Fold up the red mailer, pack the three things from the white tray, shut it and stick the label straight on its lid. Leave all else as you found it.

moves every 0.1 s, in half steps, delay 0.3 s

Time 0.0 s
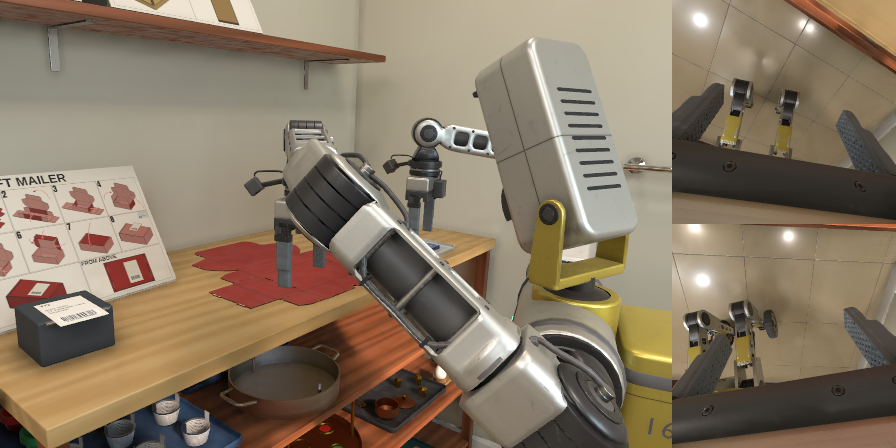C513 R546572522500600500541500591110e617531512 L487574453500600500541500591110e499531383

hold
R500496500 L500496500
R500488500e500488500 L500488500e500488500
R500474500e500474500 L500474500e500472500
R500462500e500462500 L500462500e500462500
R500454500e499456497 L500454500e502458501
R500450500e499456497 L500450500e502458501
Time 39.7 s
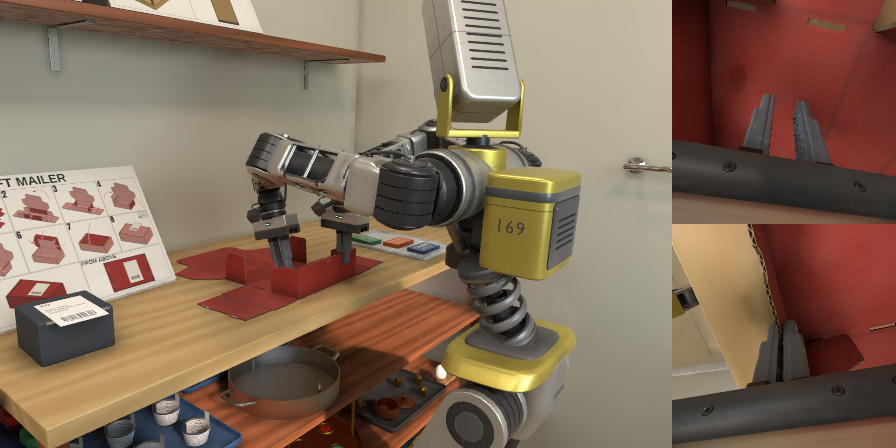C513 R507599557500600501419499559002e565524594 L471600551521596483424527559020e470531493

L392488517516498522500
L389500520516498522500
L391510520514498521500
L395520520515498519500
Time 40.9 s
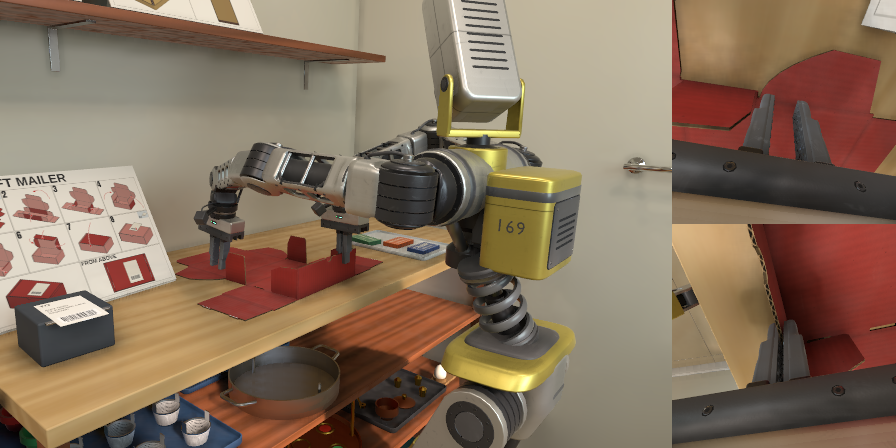C513 R507599557500600501419499559002e565524594 L430605557489599508420487558020e468535490

L524456484
L524458482
L529460480
L539462476
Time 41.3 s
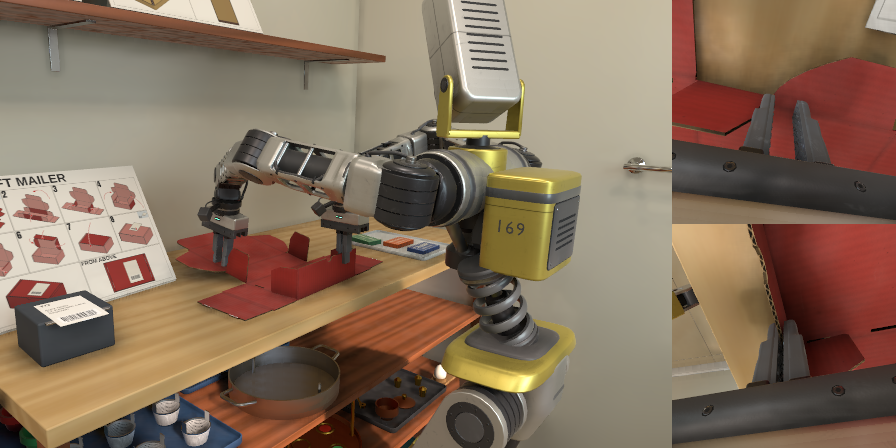C513 R507599557500600501419499559002e565524594 L433600555488599508420486558019e465529487

L547470471
L551480465
L554492462
L556502463
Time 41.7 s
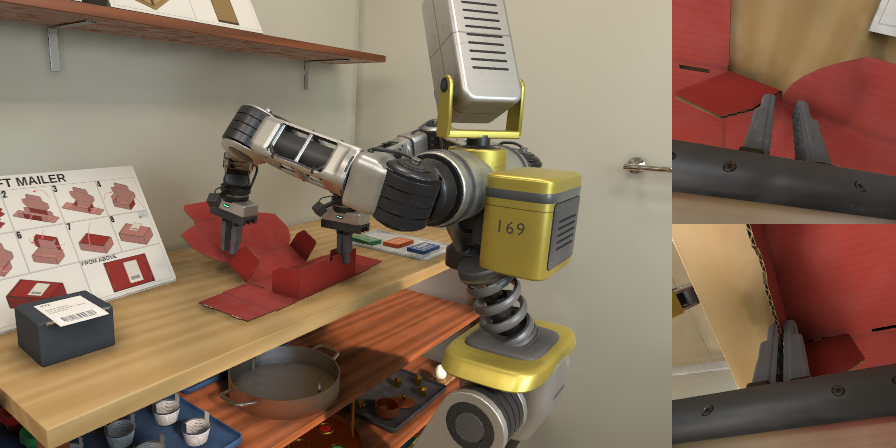C513 R507599557500600501418499558002e565524594 L439591550488599509420485558019e463519479

L556514461
L554520460
L552524460e489500474
L548524467
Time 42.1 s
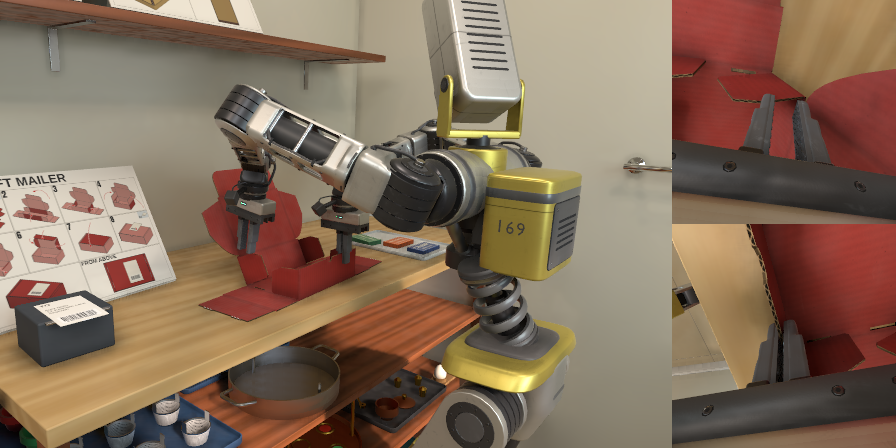C513 R507599557500600501418499558002e565524594 L451589542488599509420485558019e461511471

L529518480
hold
L498504499
hold
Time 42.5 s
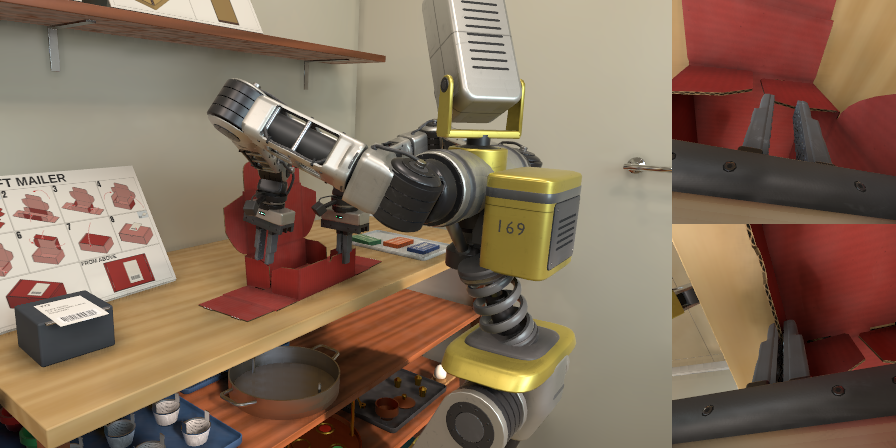C513 R507599557500600501418499558002e565524594 L462593535488599508420486558020e460509465

hold
L506506494498498499500
L515512486498496499500
L512524489
L504532495
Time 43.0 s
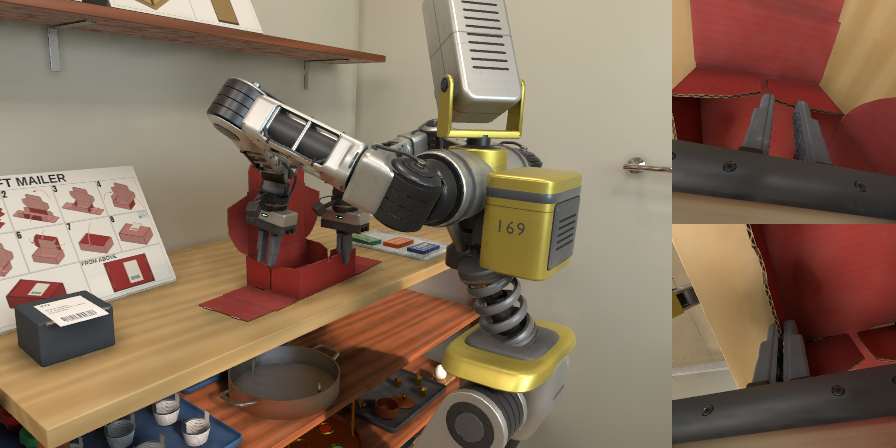C513 R507599557500600501418499558002e565524594 L462593534488599508420486558020e460509465

L501532496
R498516499498502499519 L501532496497500495500
R498510499
R497500501
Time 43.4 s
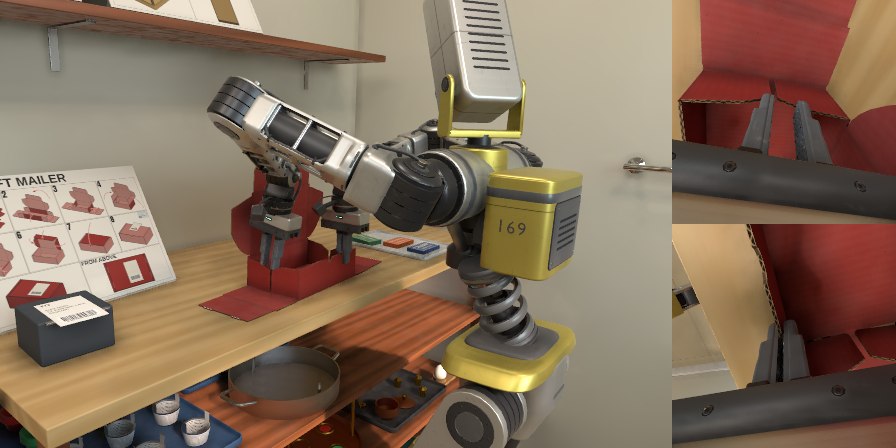C513 R507599557500600501418499558002e565524594 L464595532487599509419484557021e460508464

R498470506
R501452509500508500500
R503446524500544500500e524468503
R506448542500582500500e536468507
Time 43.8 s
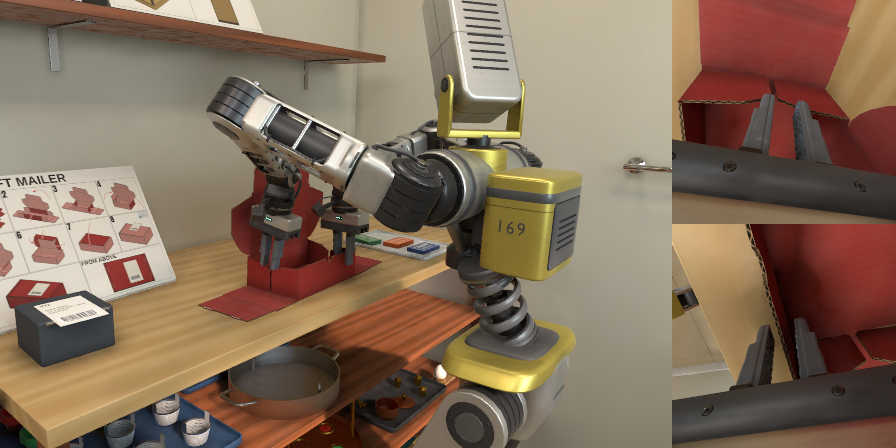C513 R507598557500600501419500558021e564524594 L464595532486599510419483556020e460508464

R512464562498600499500e541476509
R517484572498602499492
R520498577500602500500
R520504577501602498500
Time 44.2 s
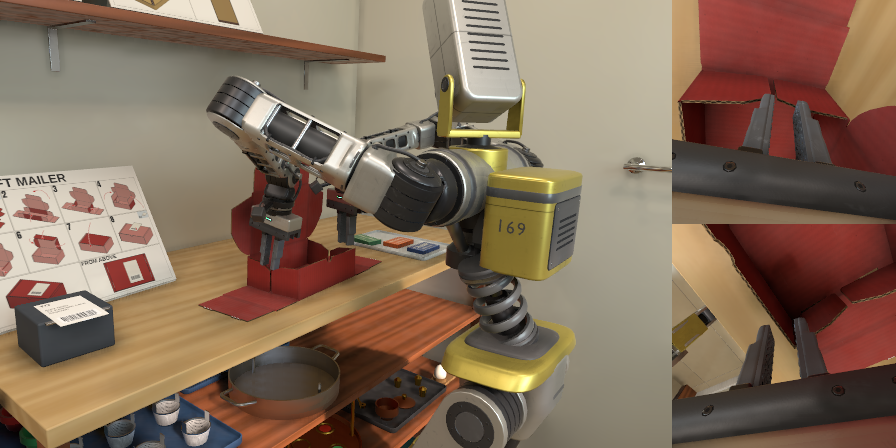C513 R508587563500600501449499586021e570518595 L464595532486599510419483556020e460508464

R520504577501602498500e539498508
R522506578500602500500e538494506
R522512576500602500500
R520520576500602500500
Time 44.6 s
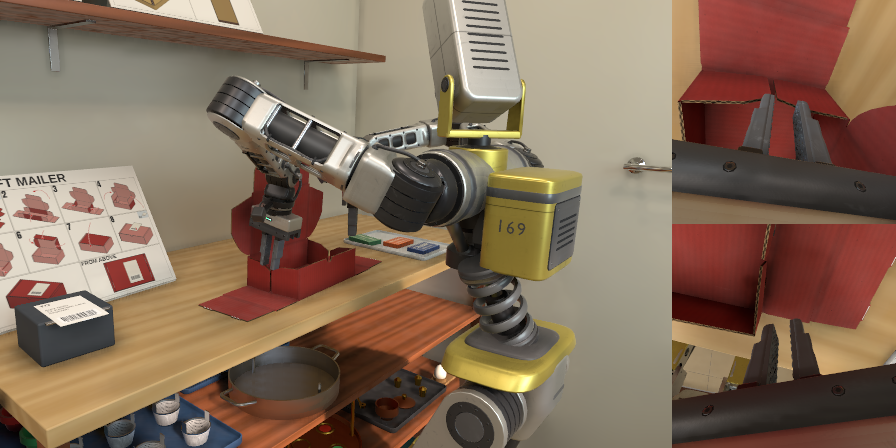C513 R513586580500600500523500597013e580518598 L464595532486599510419483556020e460508464

R522526572500602500500
R524530570500602500500e524510505
R523536568500602500500e518508503
R520542563500602500500e513514504
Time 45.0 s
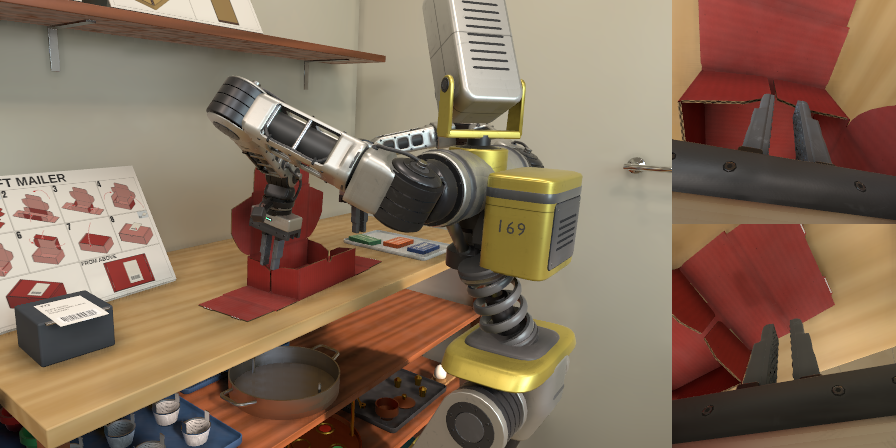C513 R518589596500600500585500553013e588518599 L464595532486599510419483556020e460508464

R517554552500602500500e505522506
R513560540500598500500e502532507
R504556520500580500500e498532506
R498544506500558500500e492526504
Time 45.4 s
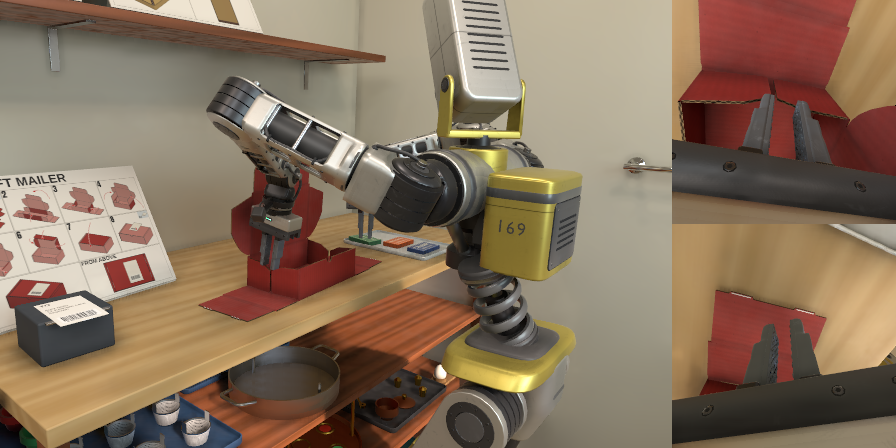C513 R524597610500600499598500479013e592521600 L464595532486599510419483556020e460508464

R496524501500532500500e496508501
Re500502500
R497502501
hold
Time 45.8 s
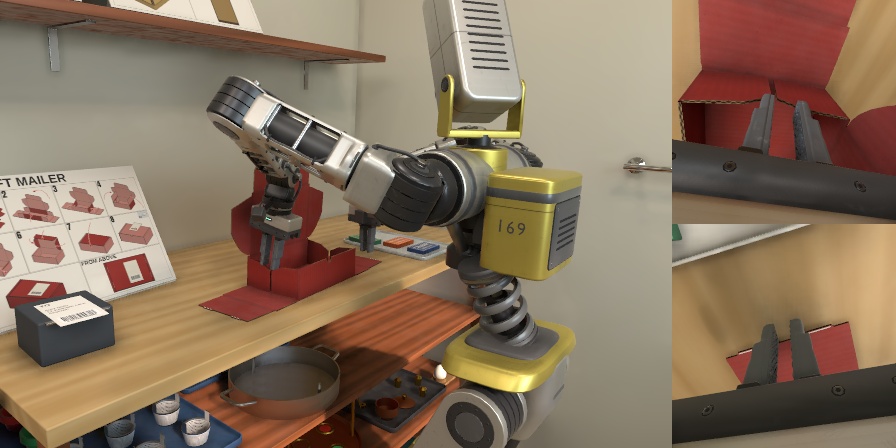C513 R525607613500600499573500432013e591527601 L464595532486599510419483556020e460508464

hold
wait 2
R495504503
hold
hold
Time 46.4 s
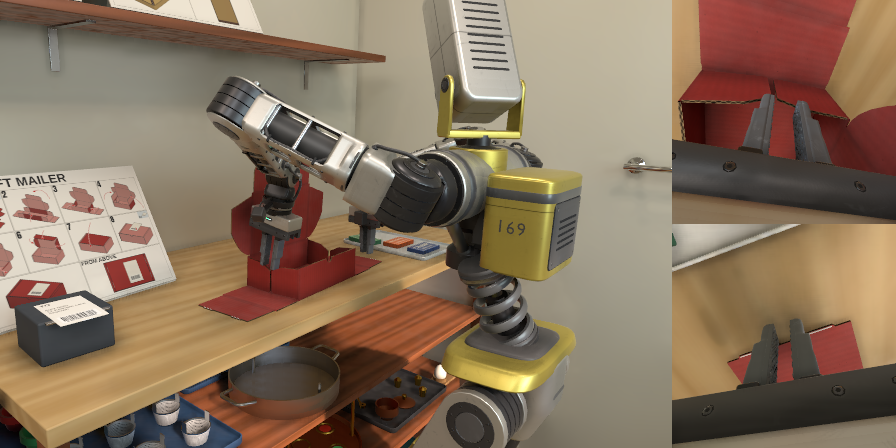C513 R525607613499600500572500431013e591528601 L464595532486599510419483556020e460508464

hold
R497514497 L501530496499500502507e492518504
R494524494 L499528497504500508500e490522499
R492520491 L499528497503500505500
R490508491499500496500 L501530496
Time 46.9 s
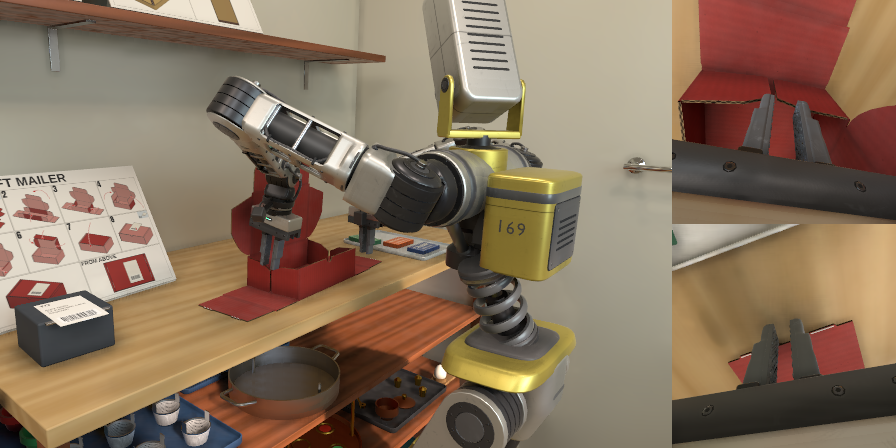C513 R525608613499600499572500431013e591528601 L464595532486599510419483556020e460508464

R492500491489500482500
R497498497477500466500
R497494495469500457500
R497492495468494461500
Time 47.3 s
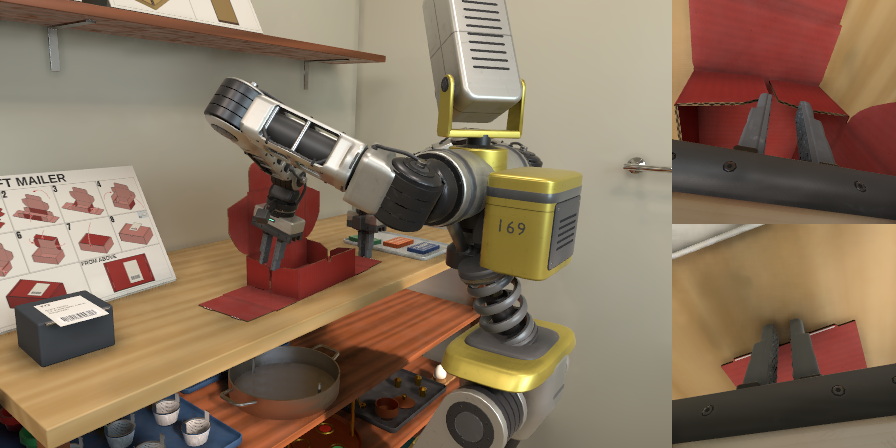C513 R523611611501600500572499431013e589529601 L464595533480597514420475555025e459509463

R494494498471456487500
R491498503474418517500e492504498
R489492507483400534500
R486480506489396543500
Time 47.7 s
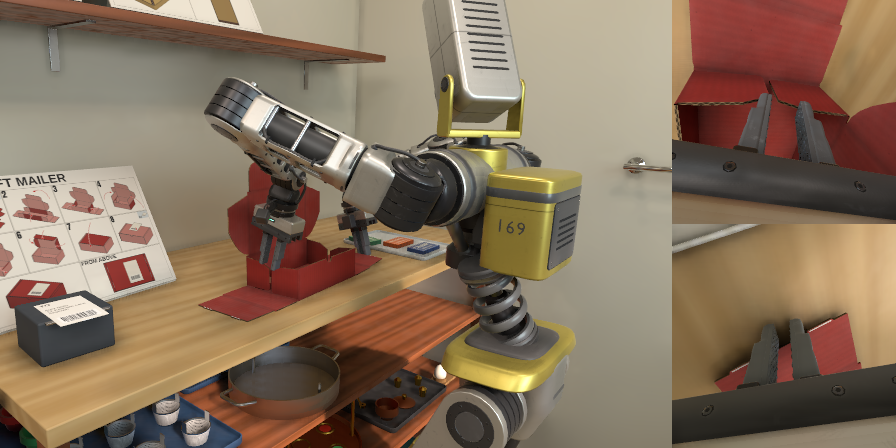C513 R524609611528594481569467435013e572533598 L464595533480597514420476555025e459509463

R479472500490394547500
R473472494489394549500e561490513
R467474485490396553500e562500511
R464480480487404557540e556514509
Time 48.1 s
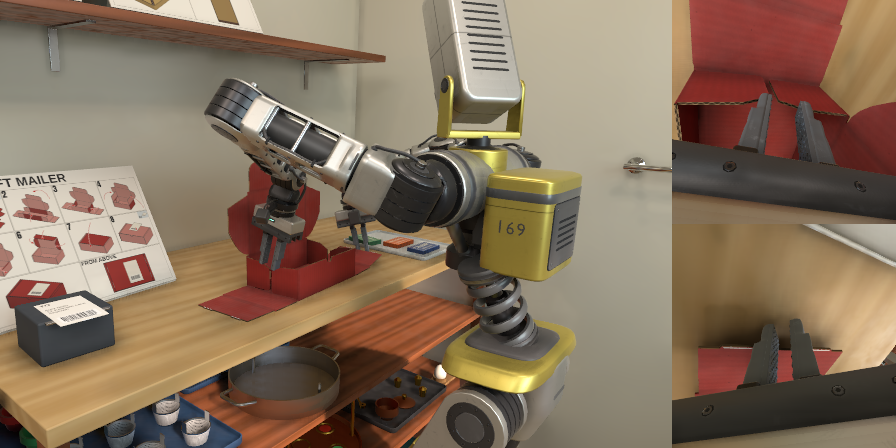C513 R522607613521597486598479498013e576532599 L464595533480597514420476555025e459509463

R472498481478428552540e544526505
R479514485467456544540
R477516478464480535513
R471506466466494527500
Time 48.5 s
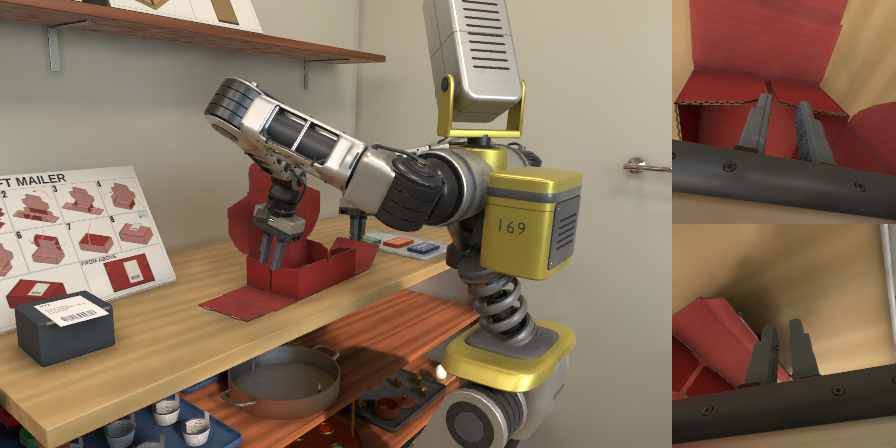C513 R517601611492598484573516567017e589532602 L464595533480597514420476555025e459509463

R466492454473498519500
R470484455479500514500
R471480453482500511500
R469480451487500508500
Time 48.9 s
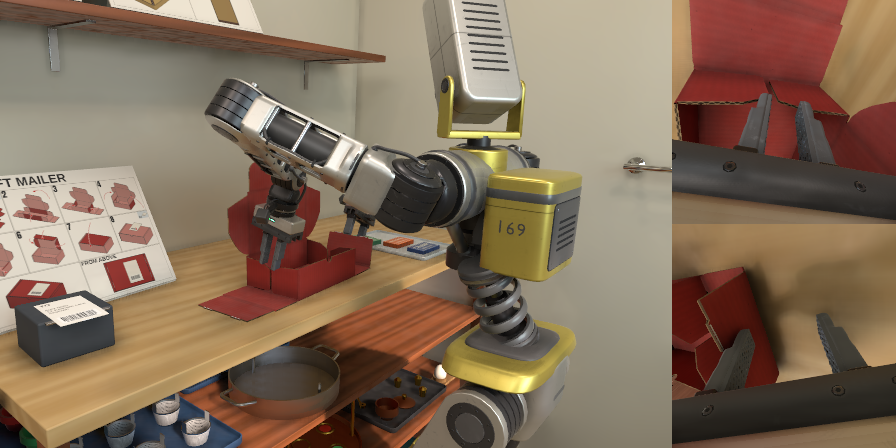C513 R512602606471586458549550571062e592540602 L464595533480597514420476555025e459509463

R466482448490500505500
R466486448492500504492e485494500
R467492450
R469496453503500499492
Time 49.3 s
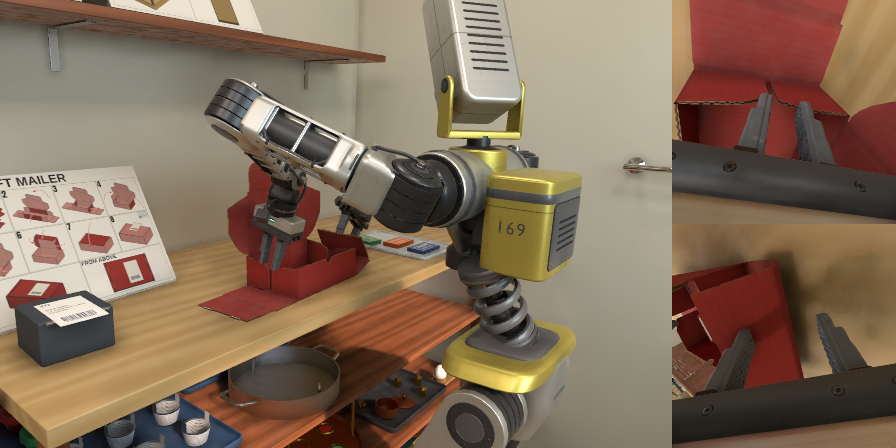C513 R506598596464577448544564564062e592542602 L464595533480597514420476555025e459509463

R471496458516504495500
R474494463530508492495
R480496471539512495500
R486502479539512497500
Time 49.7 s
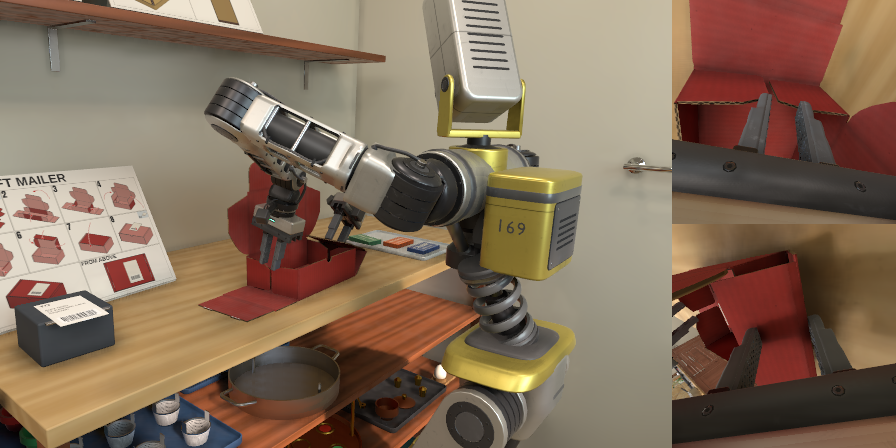C513 R499595586462575446543566562046e589541602 L464595533480597514420476555025e459509463

R491504489523508499500
R497504497
hold
R499504502501500498500
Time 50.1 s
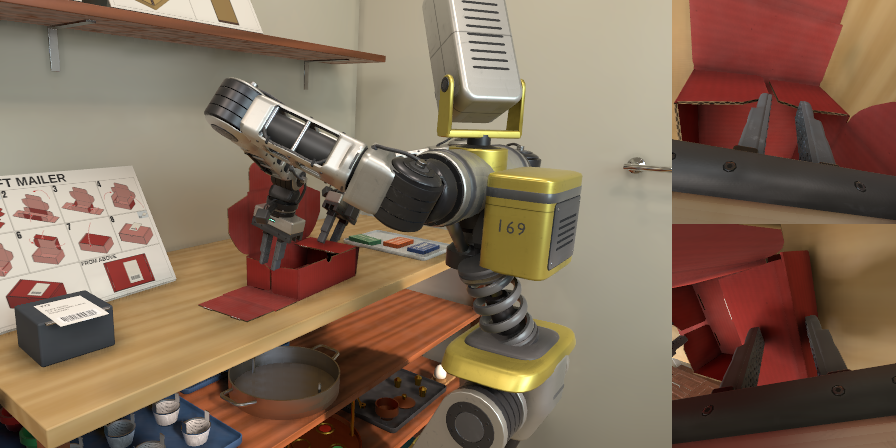C513 R495594579462587470550547573042e586533601 L464595533480597514420476555025e459509463

hold
hold
R499514502522506503494e497474497
R500524500544512505492e485460493
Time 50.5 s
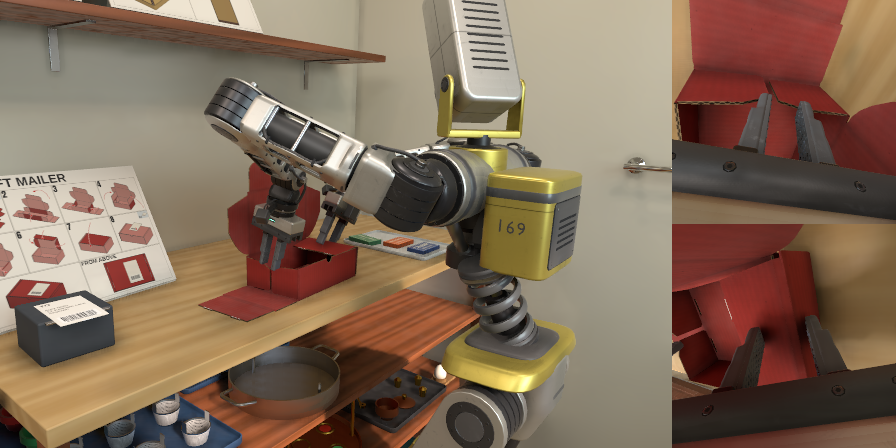C513 R495594578461589474551544574041e586532601 L464595533480597514420476555025e459509463

R501532498553510506500
R500542500551508503497
R501546504551506503500
R500544506549504505500
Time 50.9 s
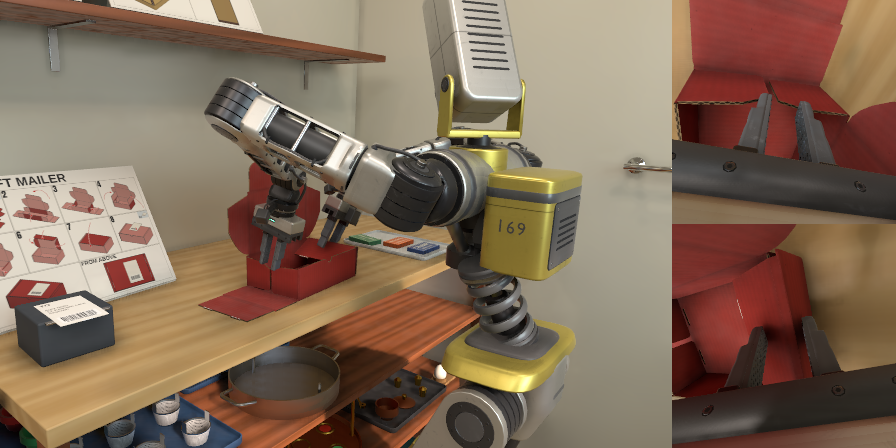C513 R495596578459591491554533578034e585527601 L464595533480597514420475555025e459509463

R499530504530502503500
R499516504
R503506509503500499500
R508502515501500498468
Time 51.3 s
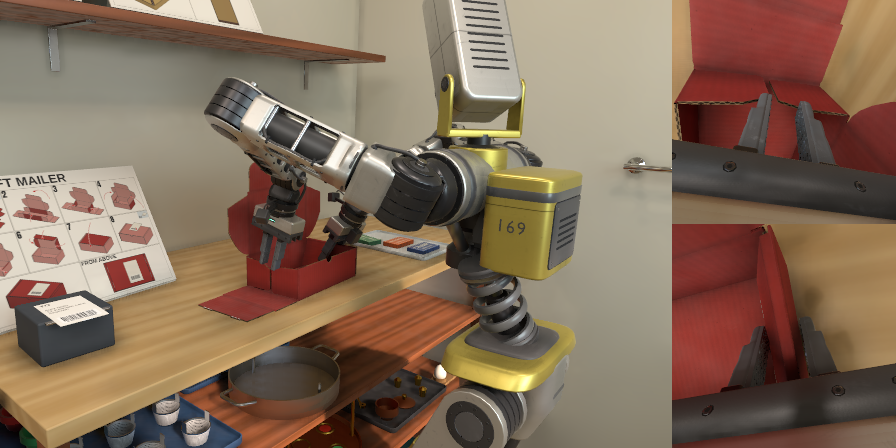C513 R495604578456586526557504582032e575527598 L464595533480597514420476555025e459509463

R508500515
hold
hold
hold
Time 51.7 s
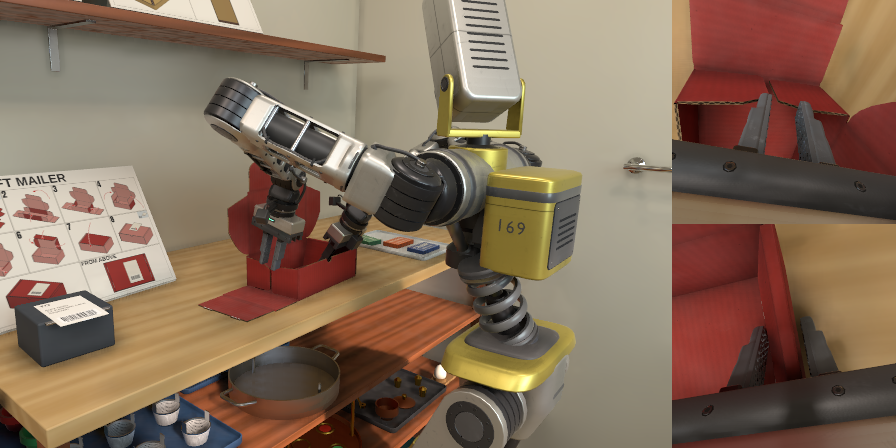C513 R495606578455584530556501583033e574528598 L464595533480597514420476555025e459509463

hold
hold
hold
hold
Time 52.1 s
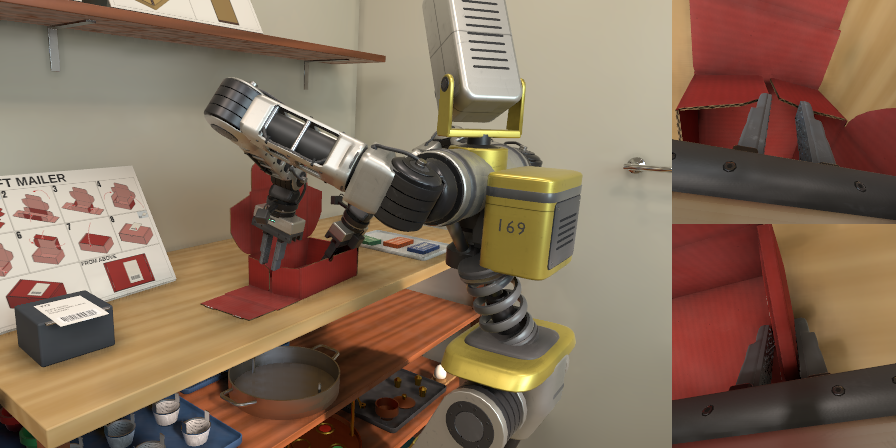C513 R497605580455584530557502582015e576528599 L464595533480597514420476555025e459509463

hold
R493512496
R493524496
R493532496
R493538496500498500506e488516498
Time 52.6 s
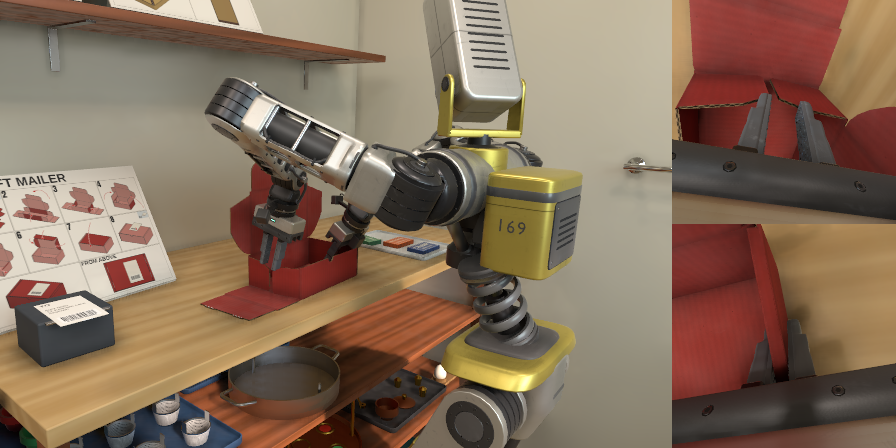C513 R497605581456584531557500582009e575527599 L464595533480597514420476555025e459509463

R493542496e486518498
R493542496498500499500e486520498
hold
R493534496498500499510 L499528496495500494497
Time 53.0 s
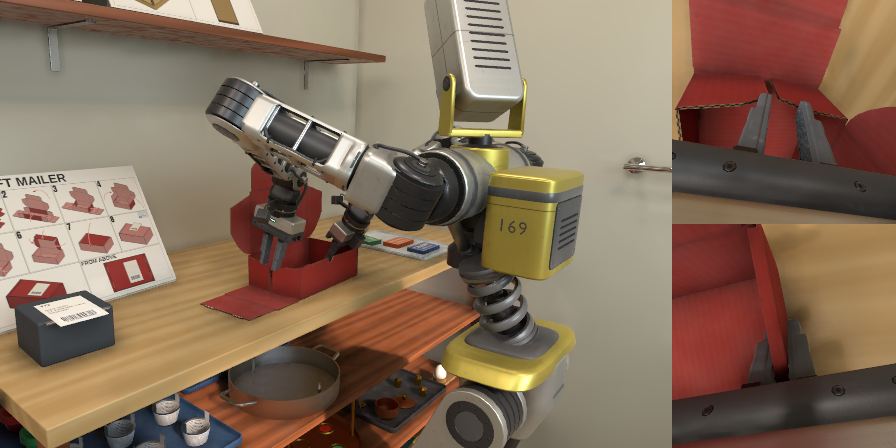C513 R497606581455584532557500582009e575527598 L464595533480597514420475555025e459509463

L499530496492500491500
R492532498501500503500 L499530496492500487500
L499528496493500489500
hold
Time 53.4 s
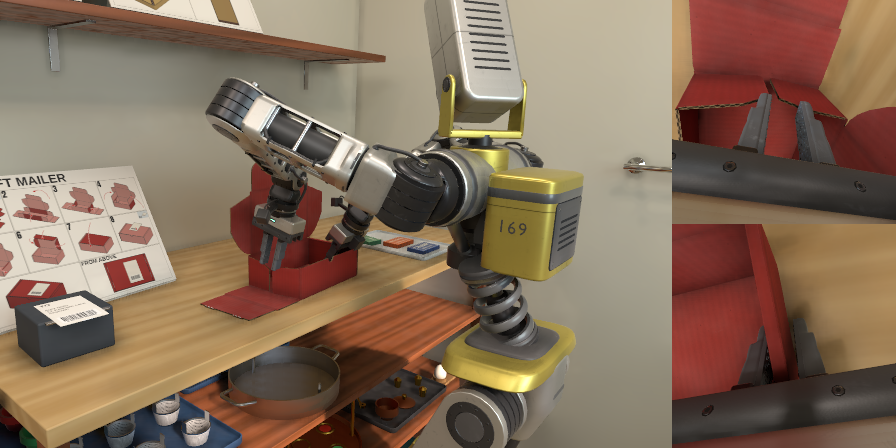C513 R497607580456585530557500582020e575527598 L464595533480597514420476555023e459509463

R494530500506502502491
hold
L499528496495500494503
L499528496495500494503
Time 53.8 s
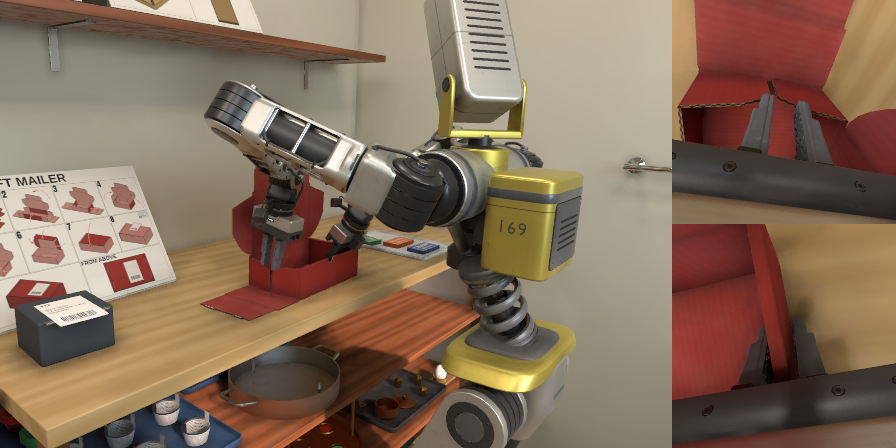C513 R497607580456585528556501583020e575528598 L464595532484598512420480556021e458510463

hold
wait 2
L493490483492496493500
L485456466491494489492
L466454448495492490500
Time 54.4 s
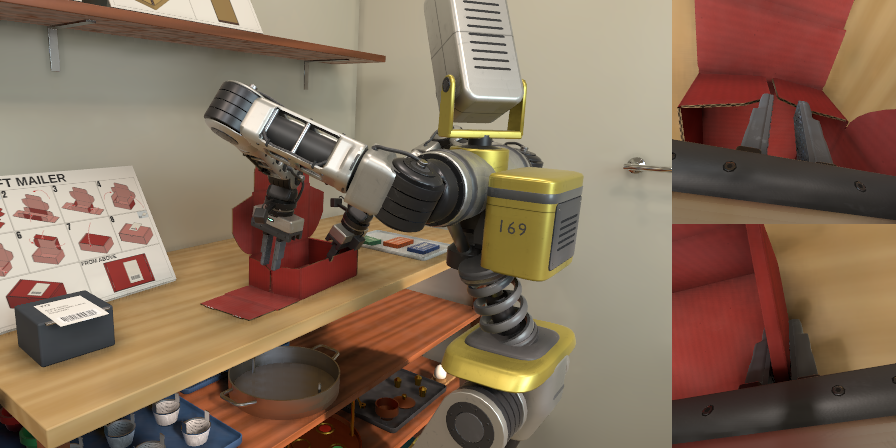C513 R497607580457585530557500582011e575527598 L464595532484598512420480556022e458510463

R494528500503502503496 L449478423495492490500
R494526500 L439502412495492490500
R494524500 L440512410494492492500e486530410
L443520413494492492500e491536415
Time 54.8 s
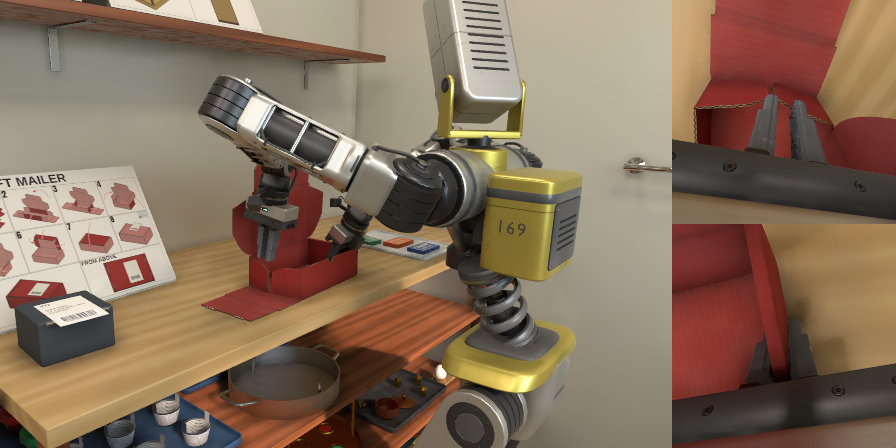C513 R497607580457585529556500583011e575527598 L461588525488599507417486554014e457508455

R494524500503502505497 L448534419494492492500e494542427
L460560435496494492500e493552448
L472582456495494494500e491552474
L485580474495494494500e492536498
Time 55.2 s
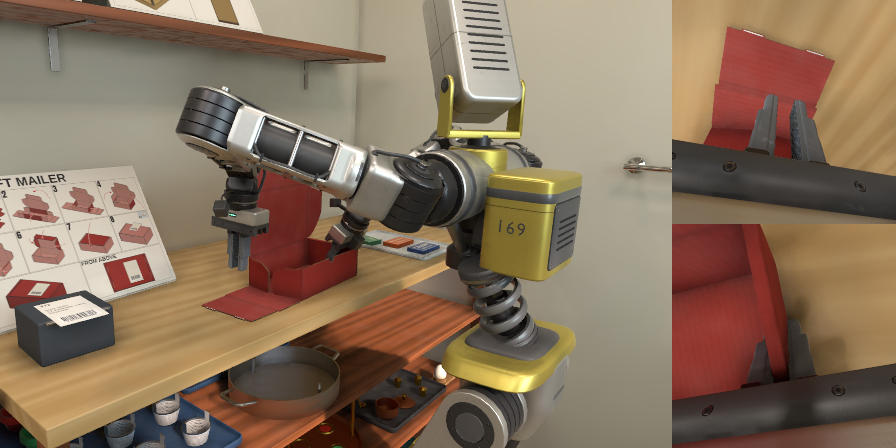C513 R497607580457585529556500583009e575527598 L449589506495600504413493549014e454514435

L492560487497496497500e494532500
L497532495499498497500e496522499
L496512499
hold
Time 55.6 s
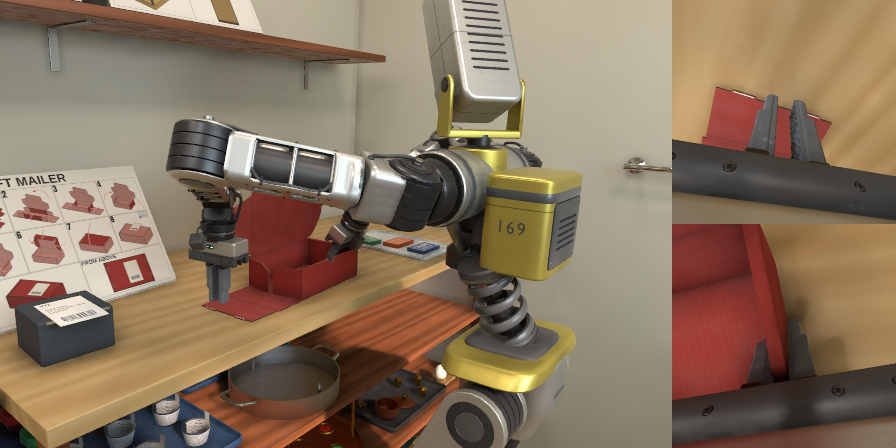C513 R497607580457585529556500583009e575527598 L443604495500600500411499545014e453524428

hold
hold
L499502502
L503508503500498500500
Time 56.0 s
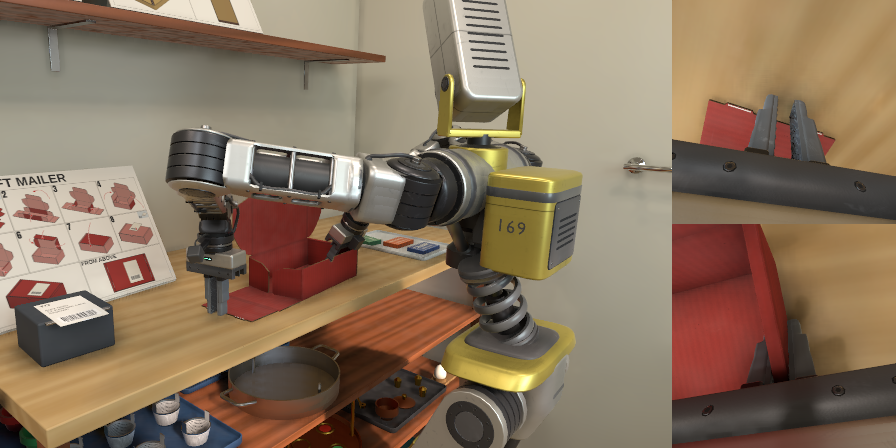C513 R497607580457585529556500583009e574527598 L443608494500600500410501544014e452527428

L511520505
L514522509498498499500
L511512512
L505504510492500491500
L503500505483500474500
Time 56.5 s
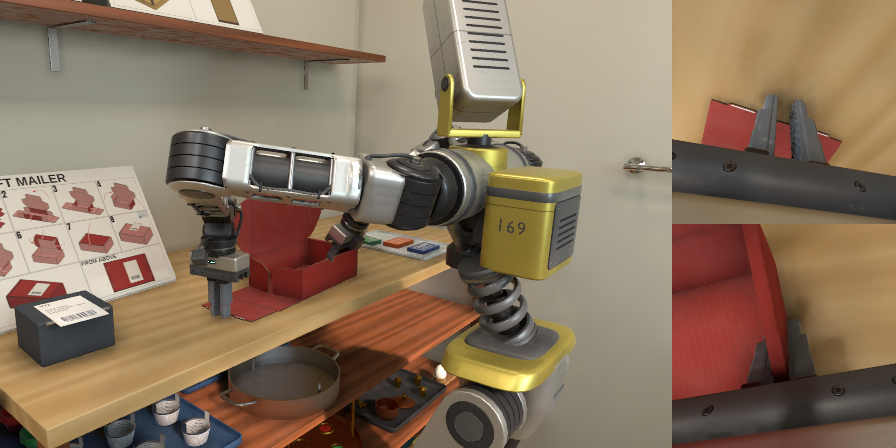C513 R497607580457585529556500583009e574527598 L445610494500600500410501543014e452527428

L503496503475500461500
L503494503471500453500
L501494504483524461500
L496498507512566474500
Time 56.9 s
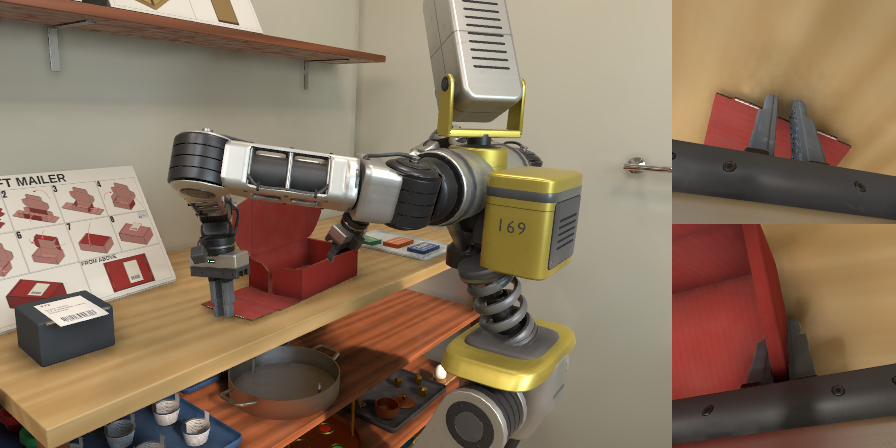C513 R497607580457585529556500583009e574527598 L446610495512599491410515542014e451528434

L491496508535594490500e500498485
L489486509542602500500
L491476516546604508500
L493472523550606509500
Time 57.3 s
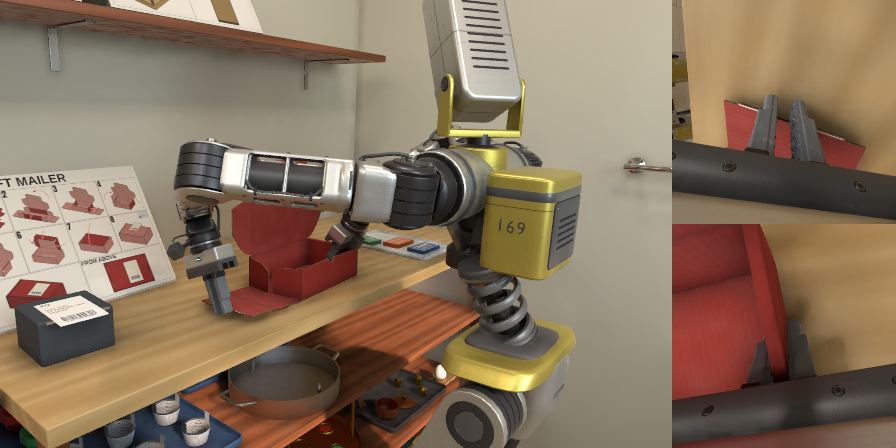C513 R497607580457585529556500583009e574527598 L445609496529593479434535566014e450532444

L499474531552606508500
L505476539556602509500e508502446
L507490538557584505540e510512447
L506508527555558492540
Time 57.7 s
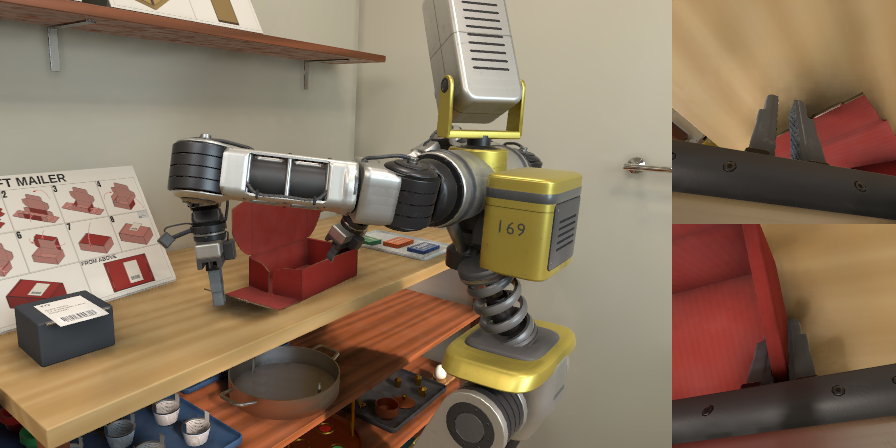C513 R497607580457585529556500583009e575527598 L443603498512599497501503600013e451530434

L509518526548532481531
L515510534540512479500
L526498544534502479500
L530488545526500483500
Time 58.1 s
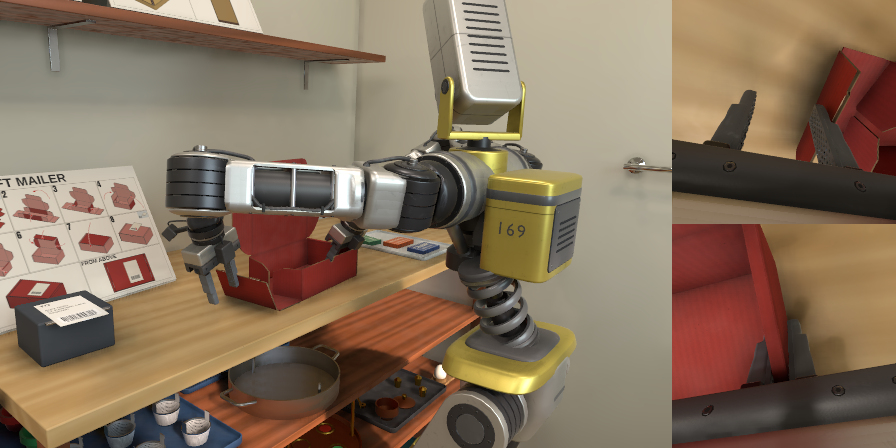C513 R497607580457585529556500583009e575528598 L445602504519594529550465579058e453533422

L530482545519500487500
L534480546514500490500
L535482549511500491500
L536486551509500492500
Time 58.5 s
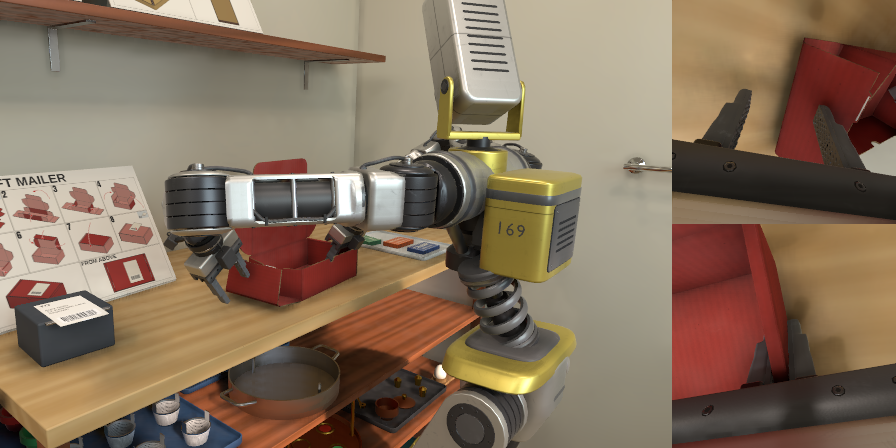C513 R497607580457585529556500583009e575528598 L450600513532581549546442567061e454539419

L535490551506500495492
L533494548500500500500e491486537
L530496545493498508493e490476545
L529494542486494519500e492462552
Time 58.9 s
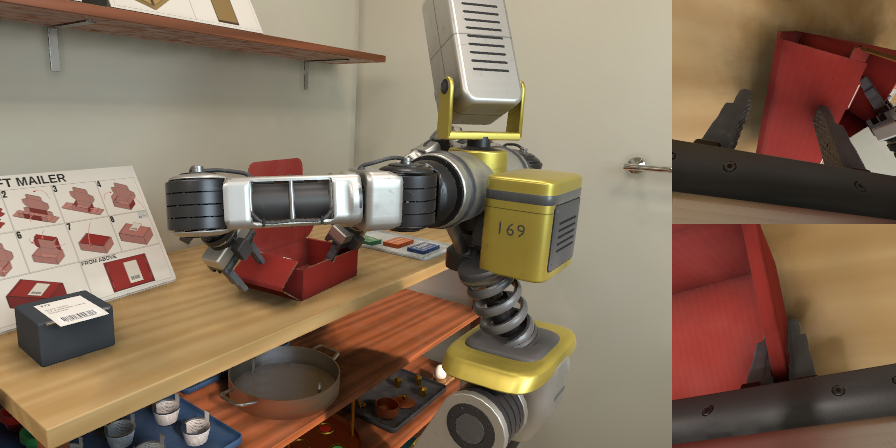C513 R497607580457585529556500583009e575528598 L457596523536575555542434562059e453540423

L523496534483490528495
L517500526480488536500
L512508516482486543493
L506518506483486547500
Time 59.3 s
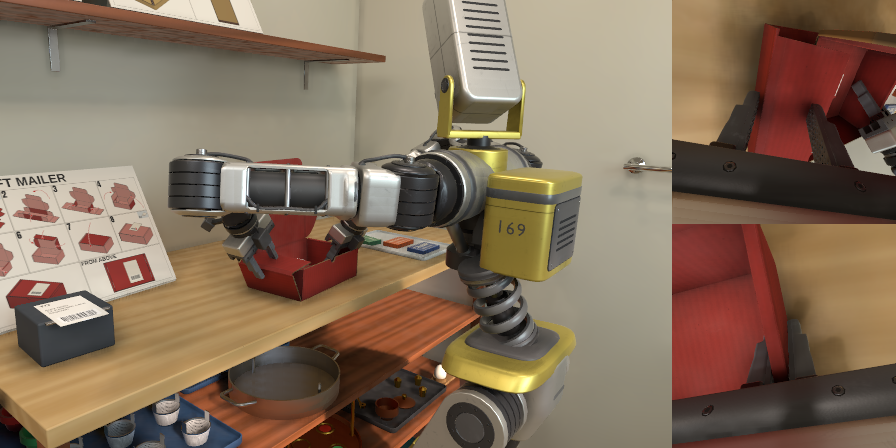C513 R497607580457585529556500583009e575527598 L464594532527582551546442567042e451535432

L501530498485486550497
L497540497486488552500
L496546499486492552500
L494546498485494550500
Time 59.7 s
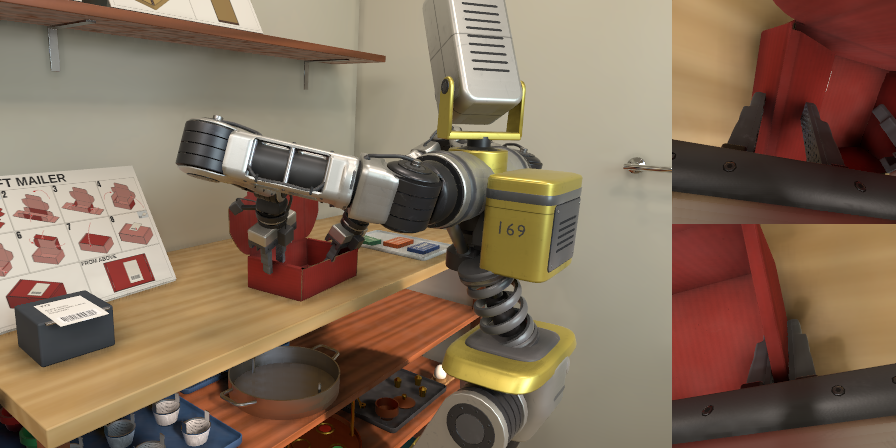C513 R497607580457585529556500583009e575528598 L467596534494591542554468578034e452524444

L492538498487496540500
L492524498
L491510495498500506497
L488502490
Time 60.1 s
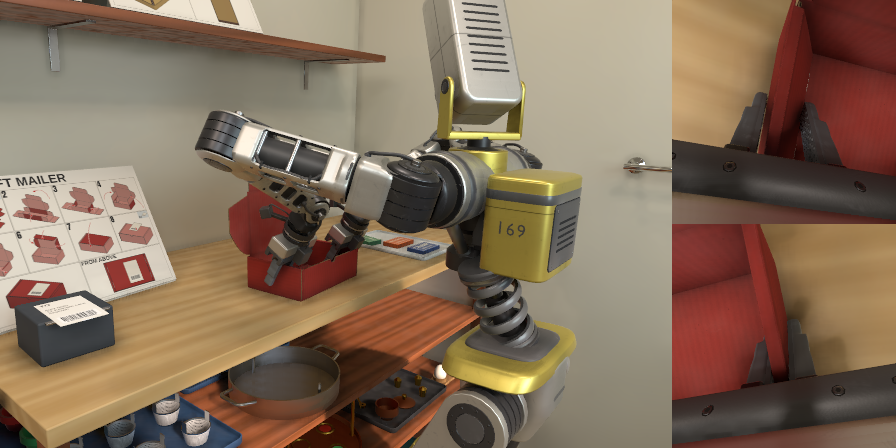C513 R497607580457585529556500583009e575528598 L467604534459585532556497583033e455521462

L488500490498500499469
L490498493
hold
hold
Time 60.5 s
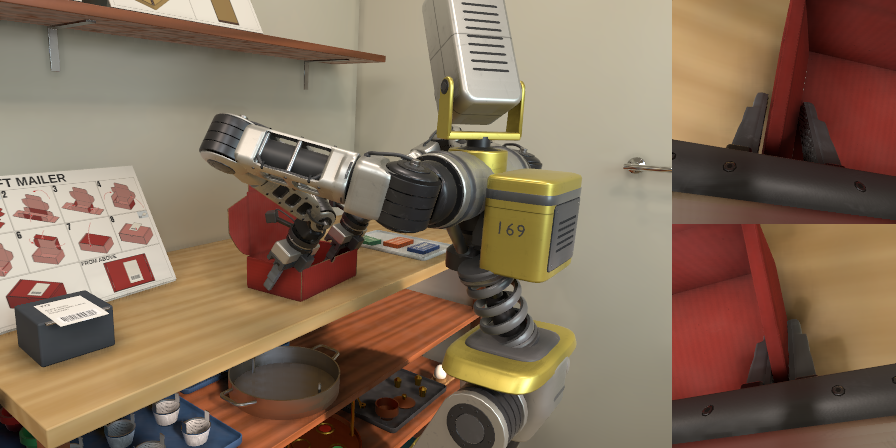C513 R496607579457586529556500583009e574528598 L466606533455583532557500582026e456523466

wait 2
L501512504
L501524504
L501532504
L501538504500500500507
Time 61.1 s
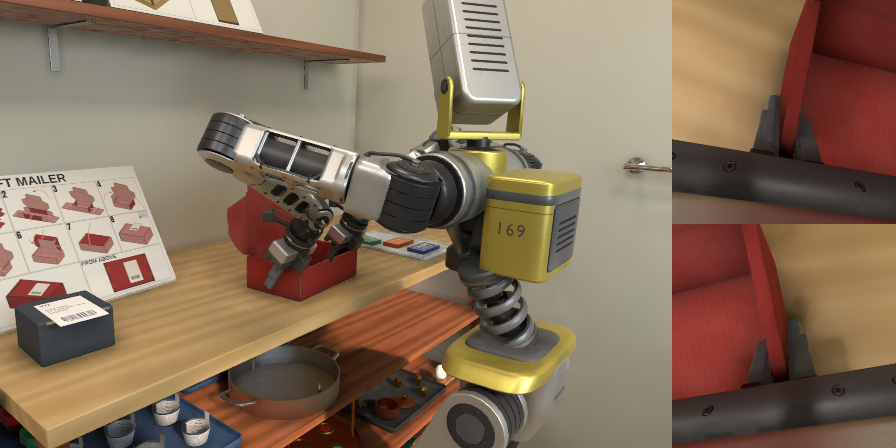C513 R497607579457585529556500583009e574528598 L465606532454584530556501583008e455522464

L501542504
L501540504
hold
L501534504501502503510
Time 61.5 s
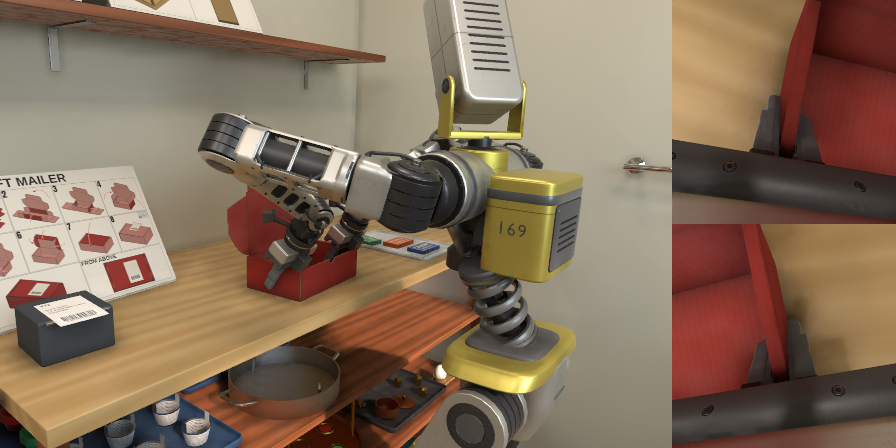C513 R497607579457586529556500583009e574528598 L465606532454584530555501583009e455523465

hold
L499532504
hold
hold
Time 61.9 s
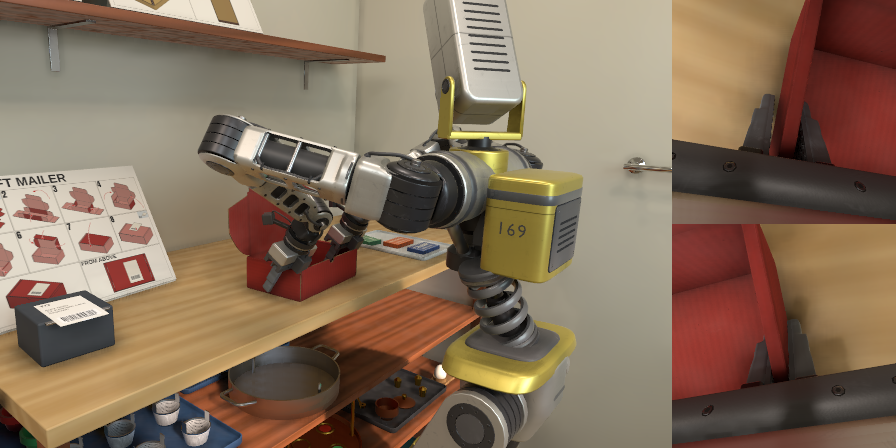C513 R497607579457586529556500583009e574528598 L465607532456585530556500583019e455523464

L497530503500498506491
hold
L495530503501498509500
hold
